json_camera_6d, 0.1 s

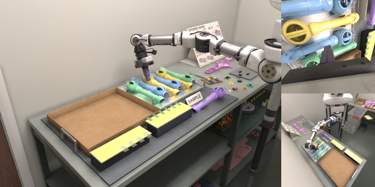R 43 -84 1379, 27 95 18, 64 -4 -77, 0. Base. Camera 663, 0 -89 -46
{"arm": {"position": [0.043, -0.084, 1.379], "rotation": [0.723, -0.322, 0.611, 0.635, -0.037, -0.771], "gripper": 0.000}, "base": [0.000, 0.000, 0.000]}

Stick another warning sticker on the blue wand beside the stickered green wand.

{"arm": {"position": [0.043, -0.084, 1.380], "rotation": [0.724, -0.321, 0.611, 0.635, -0.037, -0.772], "gripper": 0.026}, "base": [0.000, 0.000, 0.000]}
